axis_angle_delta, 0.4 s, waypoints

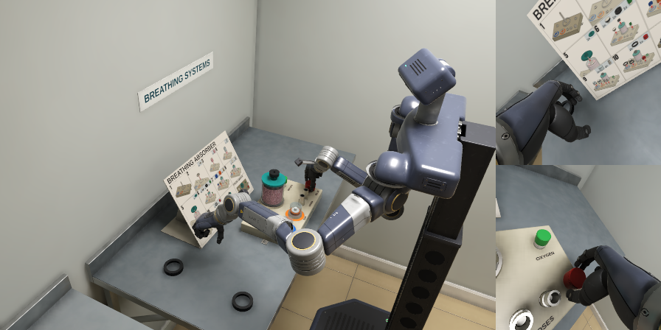R 397 -184 903, 1 1 -100, 51 -86 0, 49, tips 15 14 125, 23 79 125, 6 79 125, -10 40 66, -22 40 59. L 596 321 928, 0 0 -100, -100 0 0, 53, tips 15 -12 124, 23 -80 125, 6 -81 126, -10 -40 66, -21 -39 60. Base. Camera 51 1197 1928, 35 -75 -56, -90 -44 3

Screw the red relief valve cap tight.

right position: 0.0 -0.1 0.0; rotation: -0.02 0.00 1.00 26.5; thumb: 0.0 0.0 0.0; index: 0.0 0.0 0.0; middle: 0.0 -0.1 0.0; ring: 0.0 0.0 0.0; little: 0.1 0.0 0.0
left position: 0.0 -0.1 0.0; rotation: 1.00 -0.04 0.06 0.1; gripper: 5.3; thumb: 0.0 0.0 0.0; index: 0.0 0.0 0.0; middle: 0.0 -0.1 0.0; ring: 0.0 0.0 -0.1; little: 0.0 0.0 0.0
base: 0.0 0.0 0.0
